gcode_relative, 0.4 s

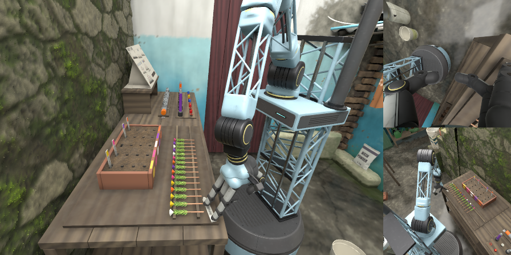R 461 351 51, -29 -1 -96, 96 2 -29, 32, tips 0 -29 158, 30 124 158, 0 26 160, -30 124 158. Camera 812 753 553, -31 -84 -44, -94 33 4

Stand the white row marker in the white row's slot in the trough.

G91 G1 X21.7 Y7.1 Z22.5 A0.0 B-3.4 C0.5 S28.3
M100 (thumb) 0.0 1.9 -0.1
M100 (index) 0.0 -0.6 3.4
M100 (middle) 0.0 -2.3 -0.8
M100 (ring) 0.0 -3.4 3.3
